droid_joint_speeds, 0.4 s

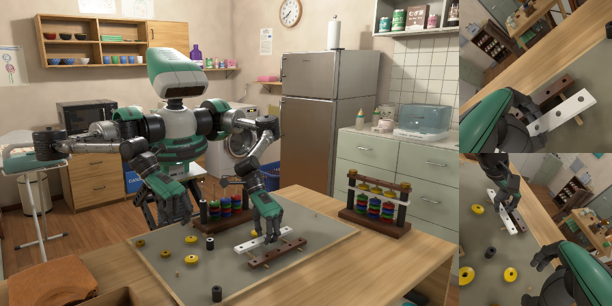R joints 110 71 -95 106 91 -56 5, 548 -259 147, 0 0 -100, 86 50 1, 46, tips 15 16 124, 23 77 125, 7 77 126, -10 41 66, -21 39 59. L joints 100 13 -101 73 59 -63 71, 645 -18 46, 0 -1 -100, -100 0 0, 21, tips 15 -29 124, 24 -65 125, 6 -66 125, -10 -40 62, -21 -39 56. Torso joints 207. Base. Camera 1298 -607 557, -78 56 -27, 59 81 -2

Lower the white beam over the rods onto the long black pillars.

[0.00, 0.00, 0.00, 0.00, 0.00, 0.00, 0.00, 0.52, 0.000, 0.000, 0.000, 0.000, 0.000, 0.000, 0.000, 0.000, 0.000, 0.000, 0.000, 0.000, 0.000, 0.000, 0.000, 0.31, 0.28, 0.07, 0.75, 0.11, -0.38, 0.29, 0.93, 0.000, 0.000, 0.000, 0.000, 0.000, 0.000, 0.000, 0.000, 0.000, 0.000, -0.001, -0.007, -0.002, -0.001, -0.005, -0.001, 0.000, 0.000, 0.000]
